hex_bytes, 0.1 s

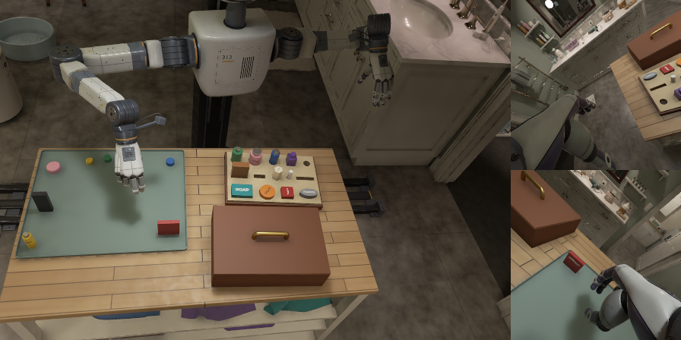R -206 1016 724, 1 100 0, 27 0 -96, 35, tips 15 22 124, 23 72 125, 7 72 125, -10 40 66, -22 39 60. L 532 854 1085, 0 100 0, -34 0 94, 96, tips 15 12 123, 21 -106 124, 4 -106 125, -13 -107 122, -28 -104 102. Base. Camera 1153, 12 77 62, 99 -15 0

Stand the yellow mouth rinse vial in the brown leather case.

6E7859814806806864A32800800800800800800800800800800800800800800800800800800800800800000800800800800800800800800800800800800800800800800800800
